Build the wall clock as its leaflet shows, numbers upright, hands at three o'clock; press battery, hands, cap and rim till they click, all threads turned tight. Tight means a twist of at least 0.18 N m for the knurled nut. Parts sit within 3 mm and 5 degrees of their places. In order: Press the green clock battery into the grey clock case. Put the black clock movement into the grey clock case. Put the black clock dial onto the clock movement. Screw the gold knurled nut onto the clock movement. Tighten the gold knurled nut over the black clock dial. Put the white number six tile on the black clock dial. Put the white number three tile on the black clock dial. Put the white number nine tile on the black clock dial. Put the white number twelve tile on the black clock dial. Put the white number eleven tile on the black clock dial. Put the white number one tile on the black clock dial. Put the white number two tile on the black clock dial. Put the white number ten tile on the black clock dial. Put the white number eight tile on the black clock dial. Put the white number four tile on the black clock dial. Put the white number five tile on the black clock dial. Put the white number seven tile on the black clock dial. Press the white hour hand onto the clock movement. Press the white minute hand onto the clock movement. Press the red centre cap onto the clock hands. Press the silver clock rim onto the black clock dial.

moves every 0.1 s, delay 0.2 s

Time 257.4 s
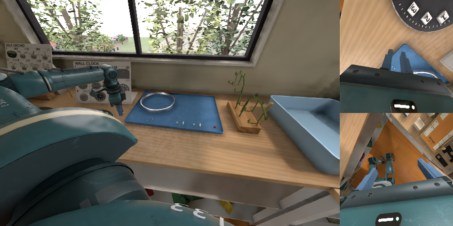C539 R613523229500600499571499430110e607501162 L439597373499600500480500598022e397531309 E545538

L563502499499549500500
L563502498500550500500
L563501499500550500500
L563501499500550500500
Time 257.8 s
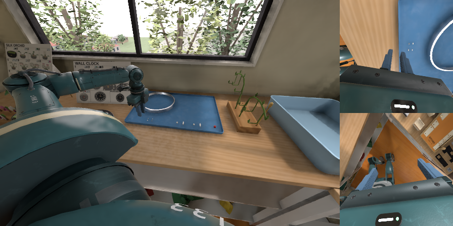C539 R613523229500600499571499430110e607501162 L467598372499600500551500586022e407536323 E545538

L563502499500551500500e543515531
L563502499500550500500
L563501499500549500500
L563502498500549499500
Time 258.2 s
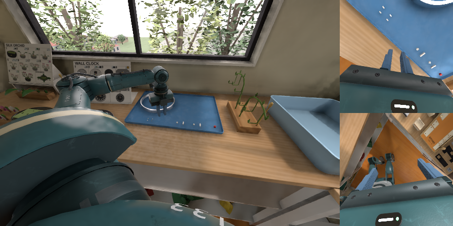C539 R613523229500600499571499430110e607501162 L494598372499600501596501527022e424544337 E545538

L563502499500548499500
L564502499500547500500
L563502499500545500500
L562502499501543500500e559500502
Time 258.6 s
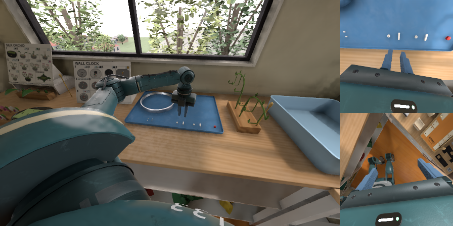C539 R613523229500600499571499430110e607501162 L522599371499600501590501455022e447549346 E545538

L563502499501541499500e562496498
L563506499500539499500e564496492
L558513499500536500500
L545521499501531499500
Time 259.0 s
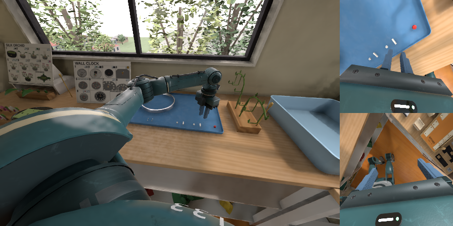C539 R613523229500600499571499430110e607501162 L550599371499600501545501411022e475549348 E545538

L529528500501525499500
L513526501501514499500
L504520501
L500511501
